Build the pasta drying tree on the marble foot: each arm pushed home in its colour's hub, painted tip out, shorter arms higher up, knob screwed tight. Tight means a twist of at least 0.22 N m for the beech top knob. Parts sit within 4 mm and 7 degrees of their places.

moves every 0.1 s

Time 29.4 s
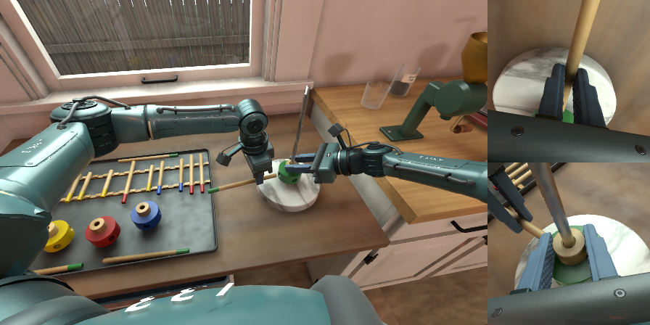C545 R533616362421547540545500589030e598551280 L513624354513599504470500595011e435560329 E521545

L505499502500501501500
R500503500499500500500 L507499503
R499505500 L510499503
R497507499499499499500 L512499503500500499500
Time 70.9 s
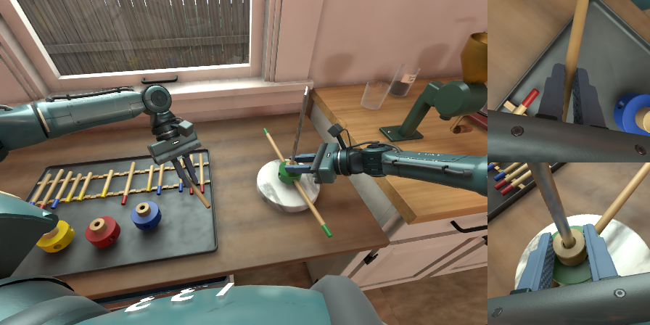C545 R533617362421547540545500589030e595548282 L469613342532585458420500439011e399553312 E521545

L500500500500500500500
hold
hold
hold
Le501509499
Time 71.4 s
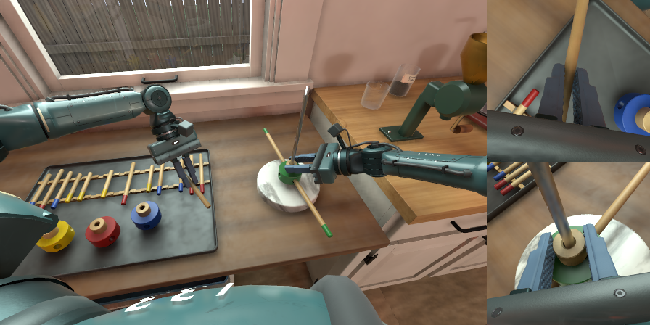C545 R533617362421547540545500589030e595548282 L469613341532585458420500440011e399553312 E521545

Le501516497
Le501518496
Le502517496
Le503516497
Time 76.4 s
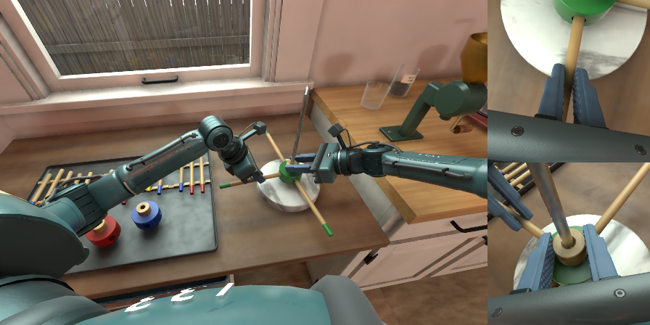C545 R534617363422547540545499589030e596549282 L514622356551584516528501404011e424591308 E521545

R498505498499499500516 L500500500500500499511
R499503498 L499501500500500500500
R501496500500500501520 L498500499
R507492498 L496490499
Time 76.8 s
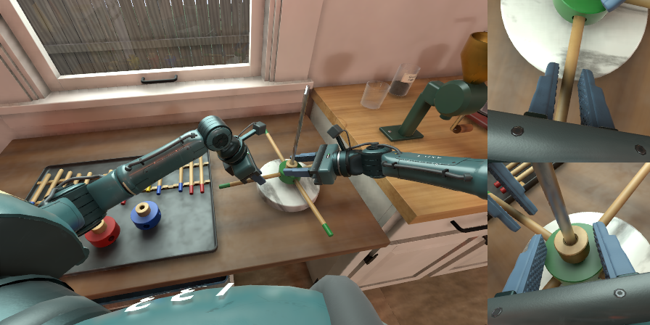C545 R533617362421547539545500589049e596549281 L514622355551585516528501404022e423590308 E521545

R514489494 L490482498500499499538
R522481490501501501500 L475482497501498498500
R524472487502501502500 L459486494502497497500
R522459487503501505500 L447491492502496496500e445481474
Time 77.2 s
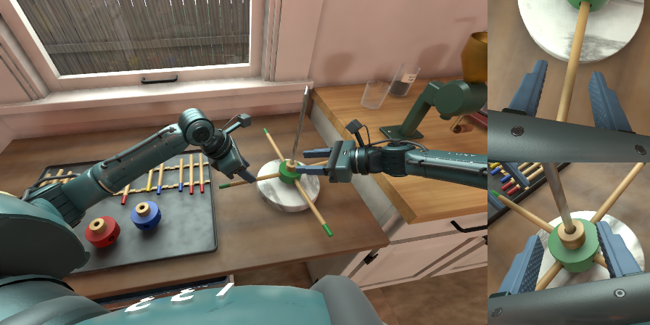C545 R540611359421545541546500589055e605543275 L506616354553583518530501405044e412587304 E521545

R519450488504501508500e526476477 L441495491502495495500e439472466
R515446489505501509500 L442498490502494495500e442463463
R513445490505502509500 L445499489502495495500e447452464
R510455492504501507500 L456498490501496496500
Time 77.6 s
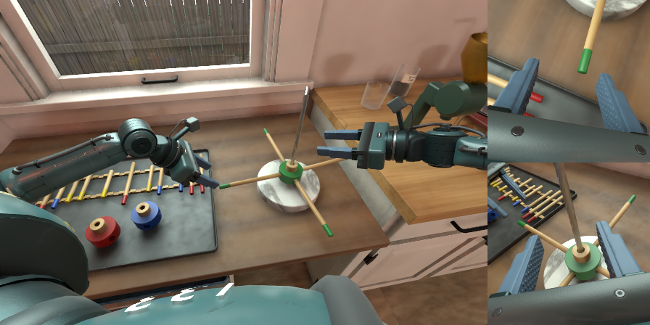C545 R549586353417532546549499587055e616534265 L478613349557578526539502408060e387571289 E521545

R507469495502501505500 L471499492501497498500
R505477497502501505500 L478501495501498499500
R505479497502500504500 L480500494501499498500
R505479496502500504500 L480499493500499498500e500417513
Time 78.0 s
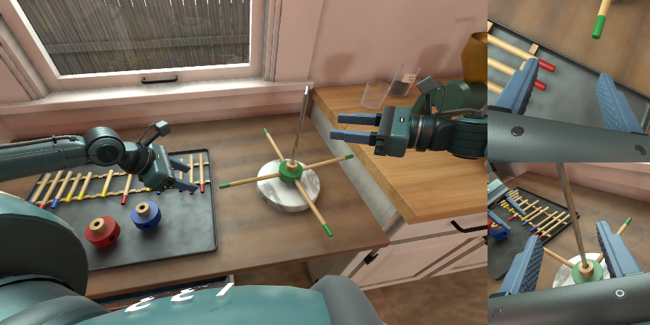C545 R551575351416525548550500587055e620531259 L468613346559576529542502409060e379547286 E521545

R505479496502501504500 L481499494500498498500e508429513
R506478496502501504500 L476499495502497499500
R506474496502501504500 L474500492501497499500
R505473495503501504500 L474499491501497498500
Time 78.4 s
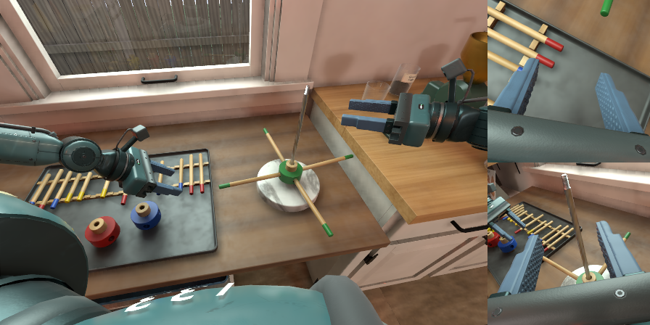C545 R554563349415518550551500586055e622528254 L457613343560574532545502411060e380525286 E521545

R506474495503501504500e505493489 L475500490501497497500
R506475496502501504500 L475501489501498498500
R505478497502501504500 L473500487501498498500
R503482497502500503500 L472500485501497498500
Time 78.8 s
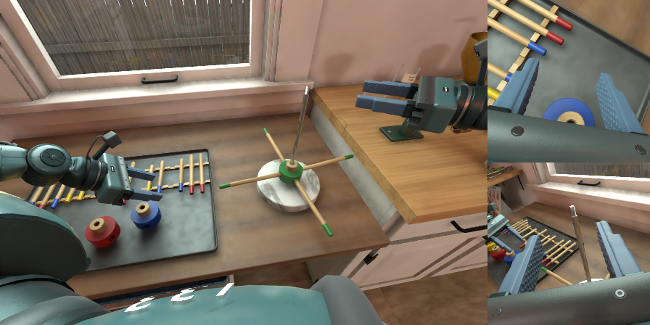C545 R556553347415511552552500585055e625526250 L446612338561571535548502412060e376524274 E521545

R504484497502500503500 L472500484501497497500
R504486497 L469501481501497497500
R502492498 L460500475501496496500
R500498500500500501500 L452499468502495495500e499510436
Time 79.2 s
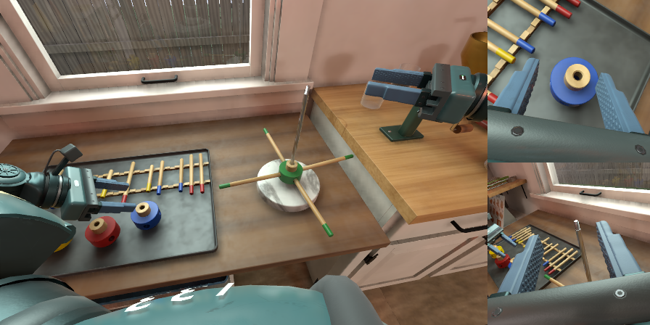C545 R558547346415508552552500585055e625525248 L431612330562567540553501415060e374525256 E521545

R500500500 L451499464503494495500e505521427
R500500500 L455502464502495495500e511530429
L466510472501496496500e511529452
L478515481501497497500e507521478
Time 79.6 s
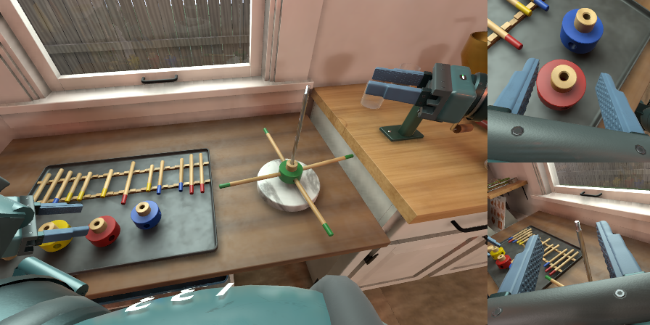C545 R558547346415507552552500585055e625525248 L413612317563562547560501420060e377536228 E521545

L490511492e502507494
Le500502500
hold
hold
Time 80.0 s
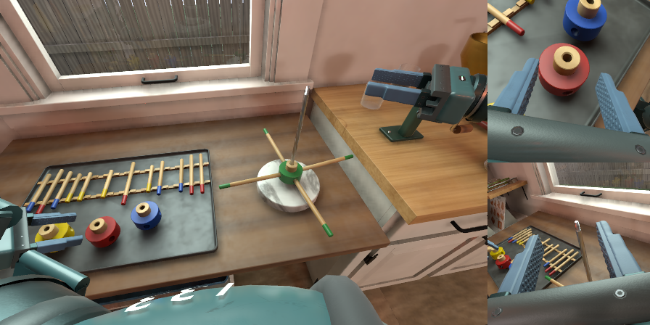C545 R558547346415507552552500585055e625526248 L409616313563560549561500421060e378539226 E521545

hold
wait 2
L499500501
hold
hold
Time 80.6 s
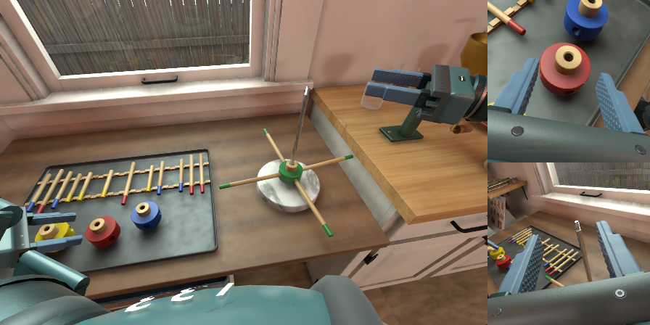C545 R558547346415507552552500585055e625526248 L409616314563560549561500421060e378539226 E521545

L501500501
L505504504
L510509508
L512512511
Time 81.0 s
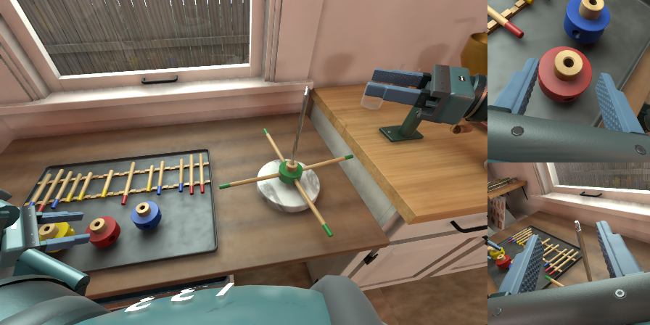C545 R558547346415507552552500585055e625526248 L412619316563560549561500421060e377540228 E521545

L513512511
L511510509
L508507506e498507508
L503504502499500500500e500507502
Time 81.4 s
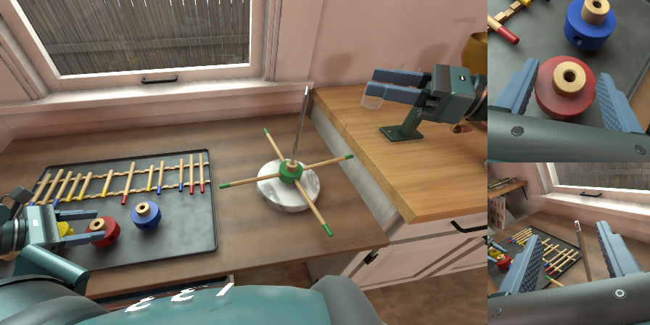C545 R558547346415507552552500585055e625525248 L416622320563560549561500421060e375543233 E521545

L501501501e500503500
L500500500
L500500500500500500460
hold
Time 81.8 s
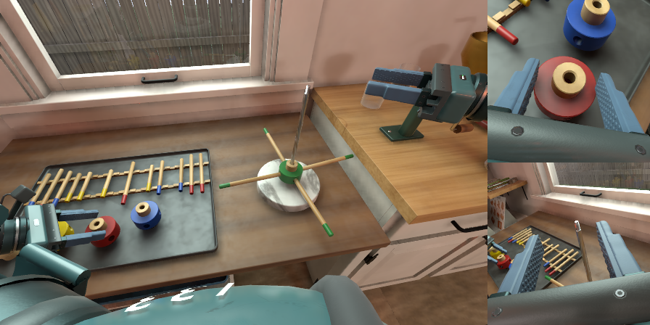C545 R558547346415507552552500585055e625525248 L416622320563560548561500421055e375544233 E521545

hold
hold
hold
hold
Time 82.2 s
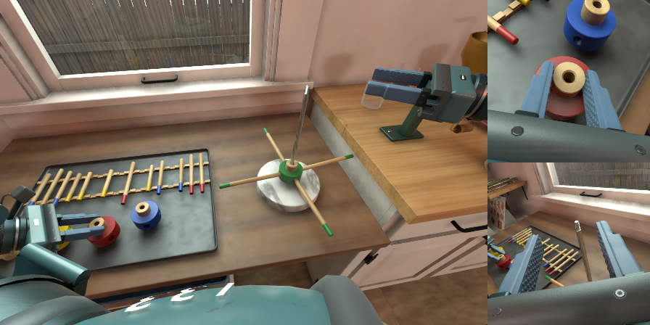C545 R558547346415507552552500585055e625525248 L416622320563560548561500421031e375544233 E521545

hold
hold
L500491500
L501479501
L506463504500502500500
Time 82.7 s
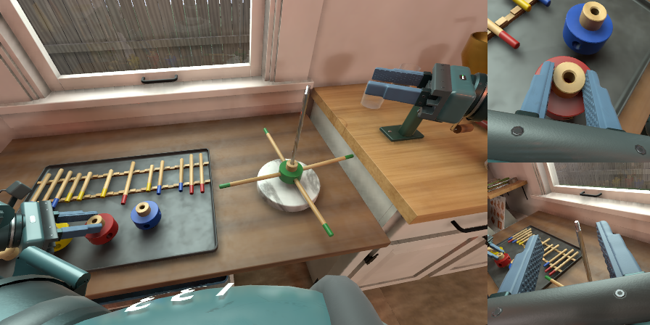C545 R558547346415507552552500585055e626525248 L416618320563560548561500421031e376541232 E521545

L512451509501504500500
L523451517501506500500
L532457523500507500500
L539463527500508499500
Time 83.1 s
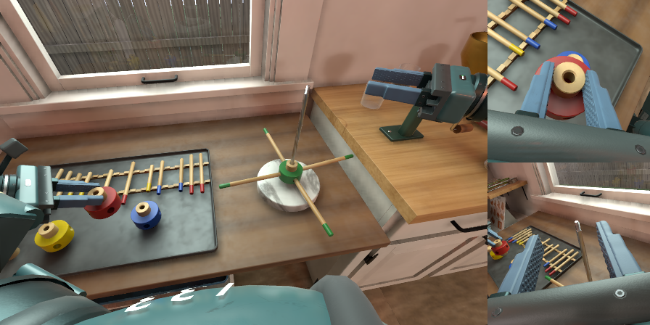C545 R558547346415507552552500585055e625525248 L425598326567561543554500416031e375530237 E521545

L544466528500509499500
L546467528501509500500
L547467526501509500500
L547467524500509499500e499507543
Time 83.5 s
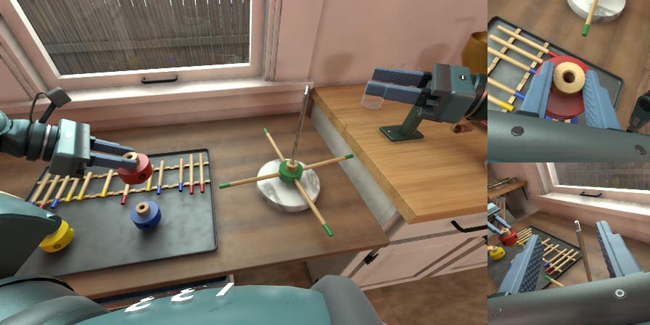C545 R558547346415507552552500585055e625525248 L446583338572561533542500409031e373527256 E521545

L548467523500509499500e502514547
L549468521501509500500e506518550
L550468519501508500500
L550467516500508499500
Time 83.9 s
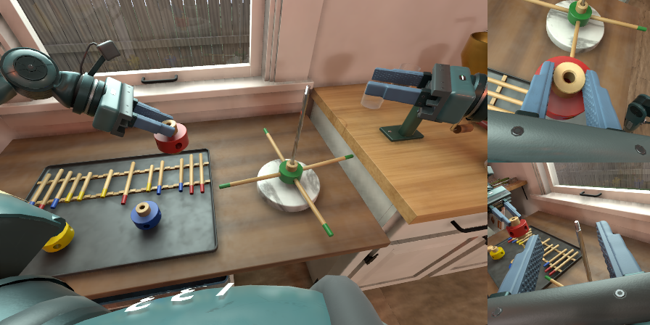C545 R558547346415507552552500585055e626525248 L465571346576561524530500405031e376535278 E521545

L550467515500509499500
L551467513500509500500
L552468511500509500500e537514556
L553468509500509500500
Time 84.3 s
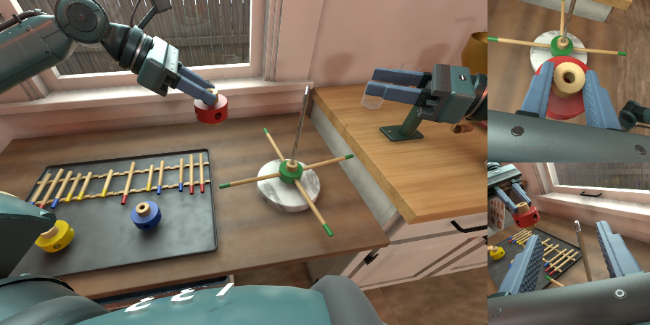C545 R558547346415507552552500585055e625525248 L490555353579561512515500401031e389545303 E521545

L553468507500509500500
L554469505500509499500
L552472504501508499500
L550476505501506499500
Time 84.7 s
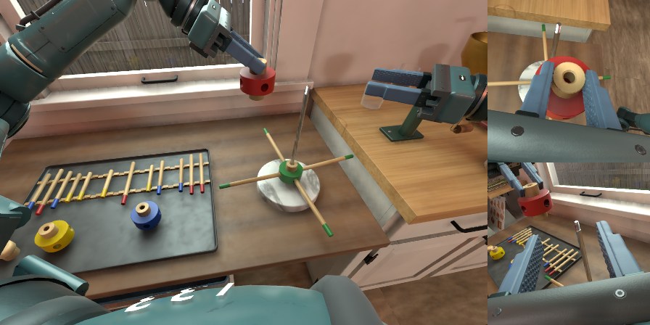C545 R558547346415507552552500585055e625525248 L513542356580560501501499400031e411543322 E521545

L546483507501505500500
L542491509500503500500
Re500500500 L538497510e534492511
L529500508500500499500e525494507
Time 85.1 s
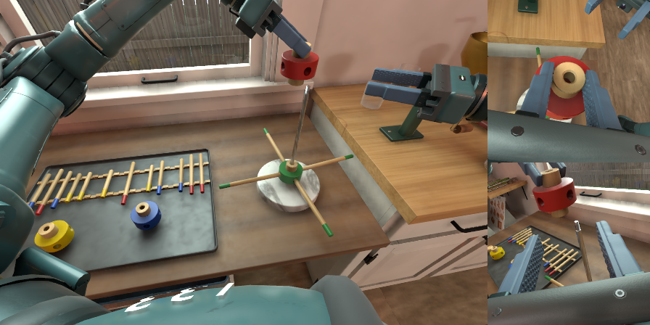C545 R558547346415507552552500585055e625526248 L532537359579561497497499400031e429540330 E521545

L519500506
L509500504
hold
hold
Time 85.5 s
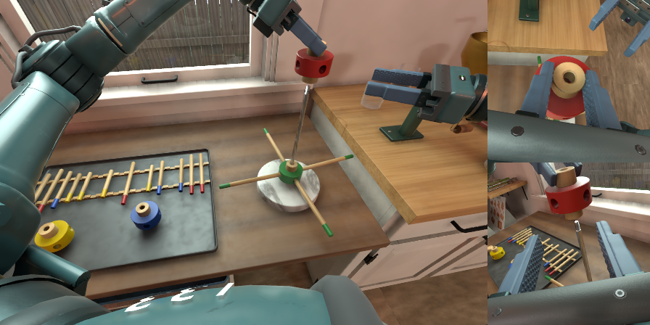C545 R558547346415507552552500585055e625525248 L537537361580560497496500400031e434539331 E521545

hold
hold
hold
L500501499
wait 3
L500501500
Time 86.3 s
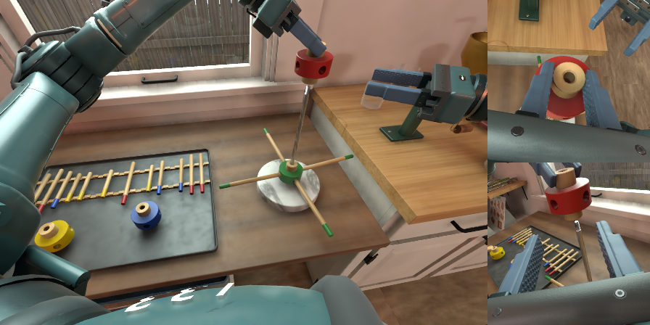C545 R558547346415507552552500585055e625525248 L537538361580560497497500400031e434539331 E521545

L500502501
L500503501
L501504501
L501508501
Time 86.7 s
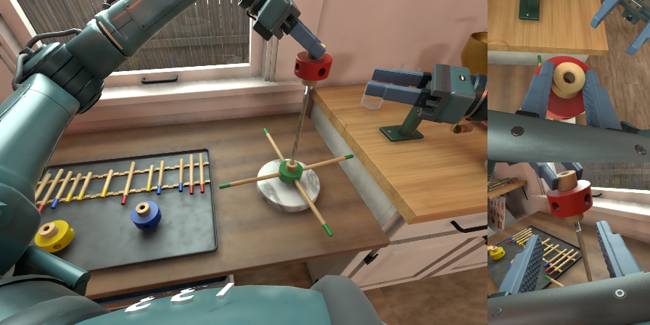C545 R558547346415507552552500585055e625525248 L537539361580560497497500400031e434540331 E521545

L500512500
L500514500
L500517500
L500523500
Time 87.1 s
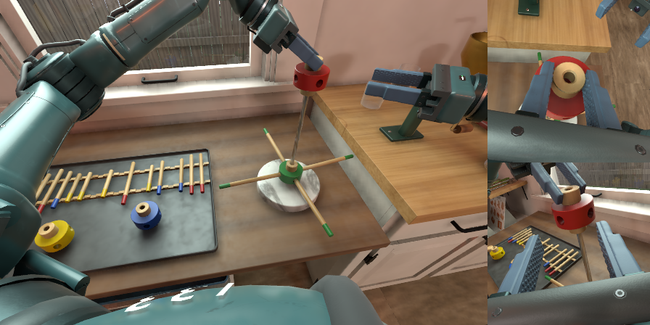C545 R558547346415507552552500585055e625525248 L537545361580560497496500400031e433543331 E521545

L500529500
L499537500
L499542500
L500543500e492518495
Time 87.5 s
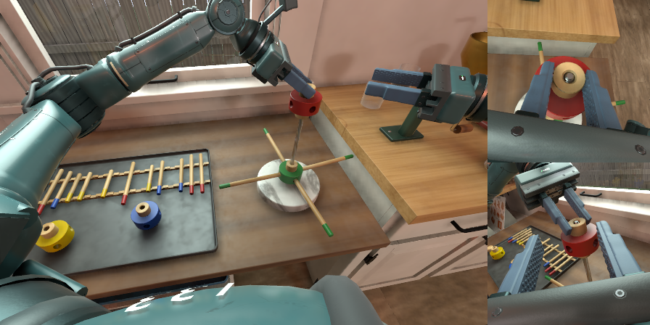C545 R558547346415507552552500585055e625525248 L537561361580560497497500400031e430551329 E521545

L500543500e493516495
L500544500
L500544500
L500543500
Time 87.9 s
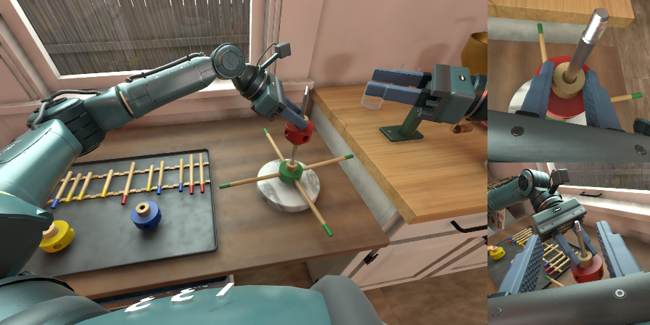C545 R558547346415507552552500585055e625525248 L537580361580560497497500400031e428559327 E521545

L500540500
L500534500
L499527500
L499518500
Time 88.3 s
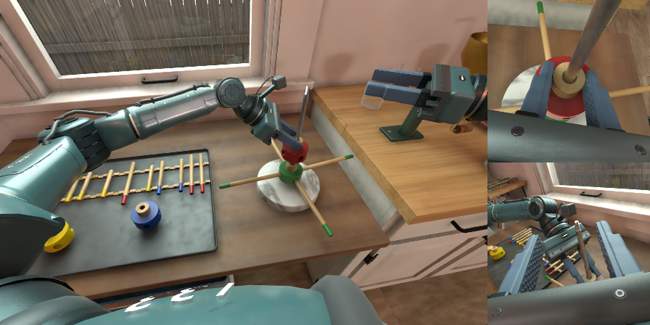C545 R558547346415507552552500585055e625526248 L537595361580560497497500400031e428566325 E521545

L500511500
L500504500
hold
hold
L500503500499500501522
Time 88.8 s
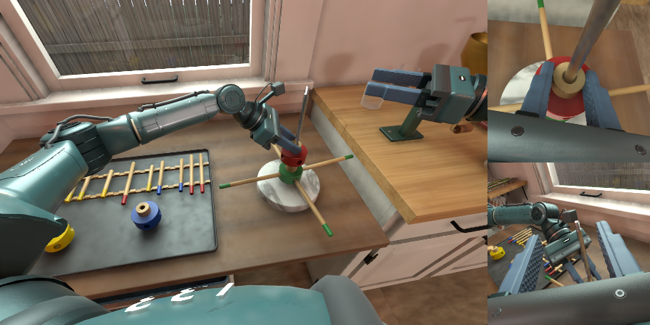C545 R558547346415507552552500585055e625526248 L537598361580559497497500400031e428568325 E521545

hold
hold
hold
hold
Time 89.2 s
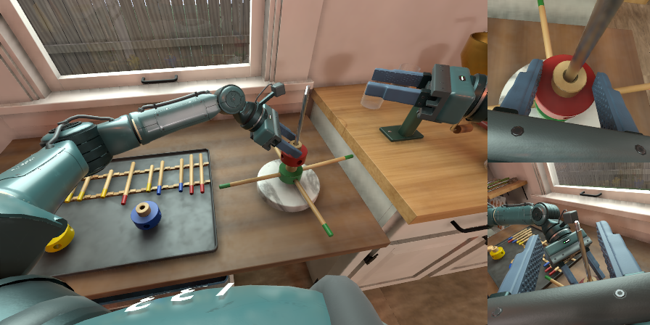C545 R558547346415507552552500585055e625526248 L537599361580560497497499400053e428568325 E521545

hold
L496497500
L489491500
R498506501499500498500 L480484501
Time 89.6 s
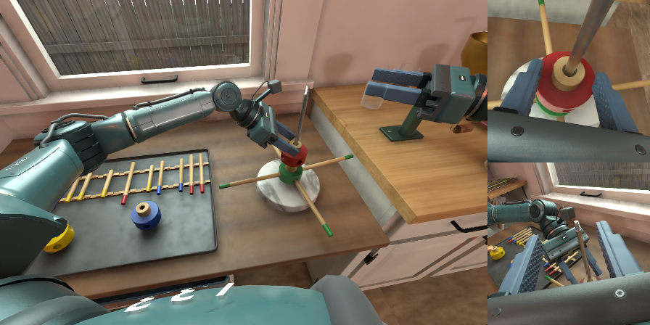C545 R558547346415507552552500585055e625526248 L535597361580560497497499400053e426567324 E521545

R495517504498500496500 L472479502501499499500
R490532508496498492500e491499516 L463481504500496499500e467486491
R485548511494497488500e485498526 L455489507499493501500
R483556513492497487500e481500530 L448498512499489501471
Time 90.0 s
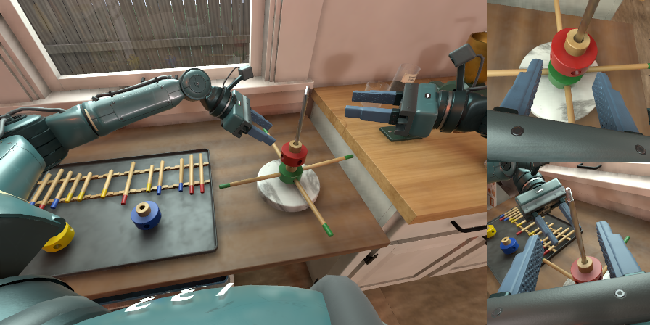C545 R553564350415522548550499587055e622525255 L517589364580560504505499400053e413562320 E521545

R483559513492497486500e478503532 L443506515498484501500
R483554513493497487500e477505530 L440511516497482502500
R482548513494498489500e476507529 L438512516498481502500
R482540512495499491500e477507525 L438513514498481502500
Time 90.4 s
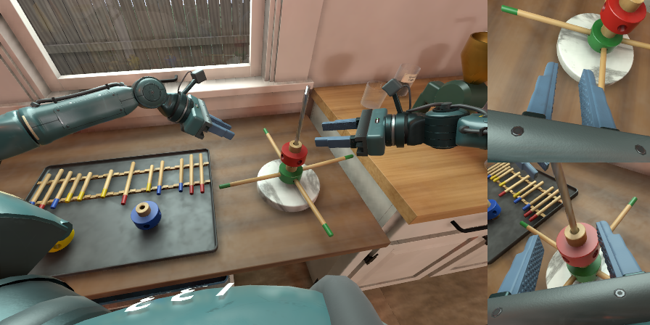C545 R545586356419542542546500589055e612528268 L490594371575563523532496405024e396556308 E521545

R481532511497499494500e478508522 L437512512498481502500
R480523511498499496500e480510519 L437512510498481502500
R479518511e482510515 L436513508498481502500
R482512510e487510510 L451510505498485502500
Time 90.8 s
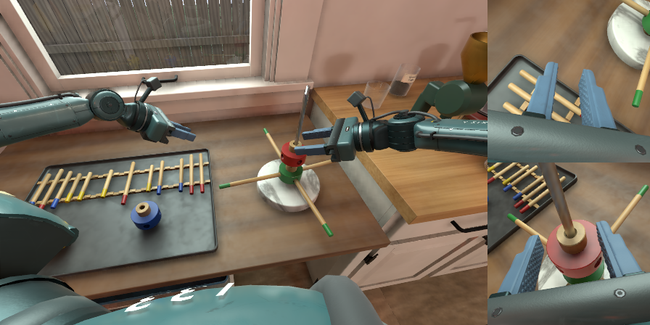C545 R536596360421547539545500589055e603532277 L463599375563566541558495418024e384548295 E521545

R487508507e490508508 L477504502
R493504504 L496501501
R497502501 L500500501500500500500
L501500500
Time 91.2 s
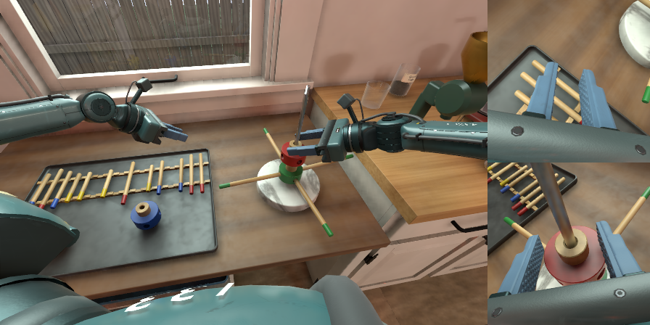C545 R533597362421547540545500589055e600534279 L460600375562566542560495420024e382546293 E521545

hold
hold
L500500500
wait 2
Le501505499
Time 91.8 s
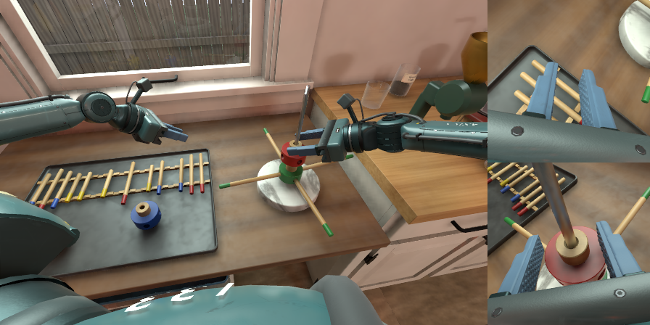C545 R533597362421547540545500589055e600534279 L460600375562566542560495420024e382546293 E521545

hold
L501501500e500510497
Le501511499
Le500511497
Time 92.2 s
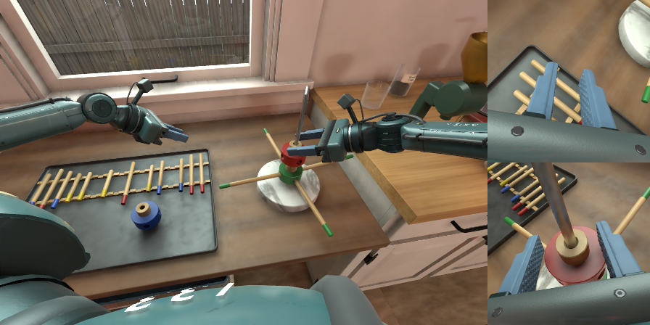C545 R533598362421547540545500589055e600534279 L460600375562566542560495420024e382550292 E521545

Le501511498
Le501513497
L501500500e502517497
L501500500500501500500e503520497
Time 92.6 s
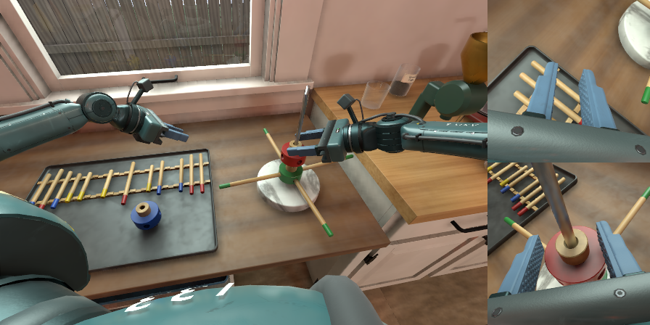C545 R533598362421547540545500589055e600534279 L460600375562566542560495420024e383556291 E521545

L501500500e505523497
L501500500e507528495
Le510532495
Le512534495
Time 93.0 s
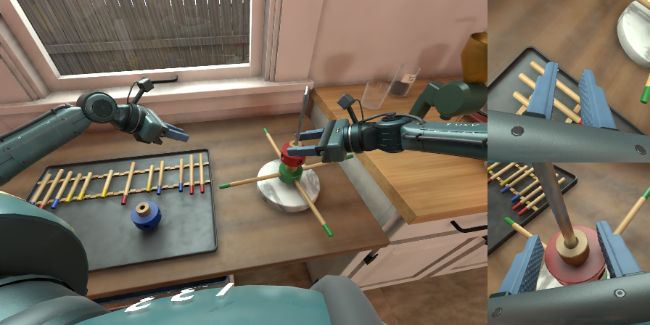C545 R533598362421547540545500589055e600534279 L460600375562566542560495420024e386568289 E521545

L501500500e516535496
Le519534497
Le522533498
Le516522499
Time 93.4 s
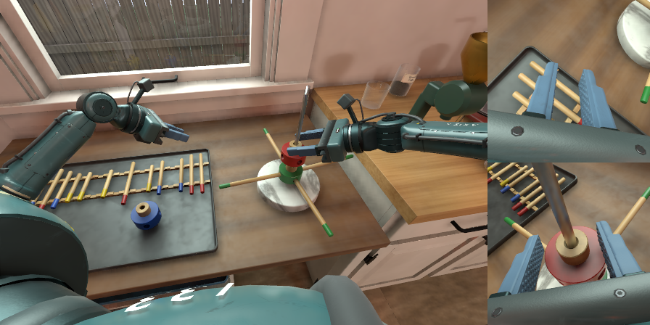C545 R533598362421547540545500589055e600534279 L460600375562566542560494420024e394583287 E521545

hold
hold
L473505501499492501500
L446510502498484502500
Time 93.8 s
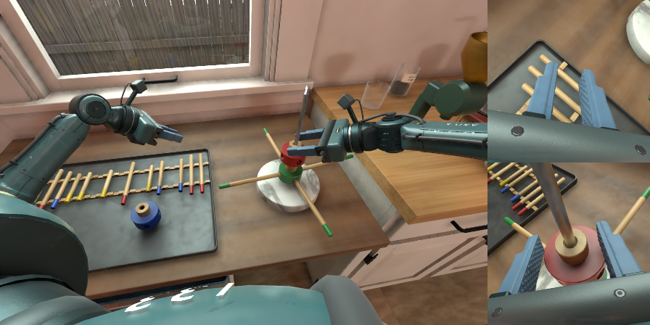C545 R533598362421547540545500589055e599534279 L451602375558567546567494426024e393585285 E521545

L436512501498481502500
L436512500498481502500
L437512498498481502500
L435513496498480502500
